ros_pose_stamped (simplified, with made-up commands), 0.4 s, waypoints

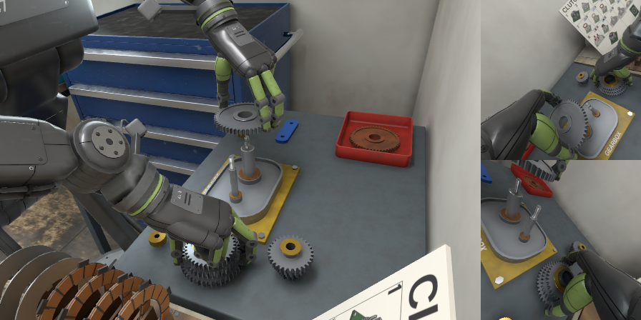R 457 -127 21, 0 0 -100, 90 43 0, 81, tips 15 -1 125, 24 94 126, 7 94 126, -10 43 56, -22 42 51. L 441 62 154, 0 -1 -100, -93 36 0, 92, tips 15 7 124, 24 -100 125, 6 -100 125, -10 -43 56, -22 -41 51. Base. Camera 653 -393 410, -37 73 -57, 91 40 -8
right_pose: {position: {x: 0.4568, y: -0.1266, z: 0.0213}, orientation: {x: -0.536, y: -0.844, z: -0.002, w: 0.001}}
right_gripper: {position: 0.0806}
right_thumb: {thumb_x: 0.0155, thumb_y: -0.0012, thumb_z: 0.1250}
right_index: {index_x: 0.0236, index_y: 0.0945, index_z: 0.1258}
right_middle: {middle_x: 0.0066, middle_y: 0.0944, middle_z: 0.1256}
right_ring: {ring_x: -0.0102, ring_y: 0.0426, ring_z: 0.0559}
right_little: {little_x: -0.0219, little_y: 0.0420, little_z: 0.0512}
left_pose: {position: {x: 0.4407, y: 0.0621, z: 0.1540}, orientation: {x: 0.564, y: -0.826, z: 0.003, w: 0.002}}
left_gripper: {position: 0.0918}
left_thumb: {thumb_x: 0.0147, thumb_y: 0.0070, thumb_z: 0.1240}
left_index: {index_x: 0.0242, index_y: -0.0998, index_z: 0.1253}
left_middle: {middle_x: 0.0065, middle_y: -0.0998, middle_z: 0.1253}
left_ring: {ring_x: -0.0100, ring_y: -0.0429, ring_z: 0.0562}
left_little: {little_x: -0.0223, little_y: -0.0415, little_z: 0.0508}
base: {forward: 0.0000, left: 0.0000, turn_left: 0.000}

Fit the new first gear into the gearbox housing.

right_pose: {position: {x: 0.4572, y: -0.1267, z: 0.0236}, orientation: {x: -0.536, y: -0.844, z: -0.002, w: 0.001}}
right_gripper: {position: 0.0661}
right_thumb: {thumb_x: 0.0177, thumb_y: 0.0389, thumb_z: 0.1220}
right_index: {index_x: 0.0219, index_y: 0.0734, index_z: 0.1259}
right_middle: {middle_x: 0.0065, middle_y: 0.0753, middle_z: 0.1236}
right_ring: {ring_x: -0.0107, ring_y: 0.0421, ring_z: 0.0563}
right_little: {little_x: -0.0212, little_y: 0.0411, little_z: 0.0520}
left_pose: {position: {x: 0.4407, y: 0.0612, z: 0.1068}, orientation: {x: 0.564, y: -0.826, z: 0.002, w: 0.002}}
left_gripper: {position: 0.0771}
left_thumb: {thumb_x: 0.0167, thumb_y: -0.0190, thumb_z: 0.1260}
left_index: {index_x: 0.0232, index_y: -0.0838, index_z: 0.1273}
left_middle: {middle_x: 0.0061, middle_y: -0.0888, middle_z: 0.1259}
left_ring: {ring_x: -0.0101, ring_y: -0.0430, ring_z: 0.0561}
left_little: {little_x: -0.0220, little_y: -0.0415, little_z: 0.0507}
base: {forward: -0.0001, left: -0.0001, turn_left: 0.000}
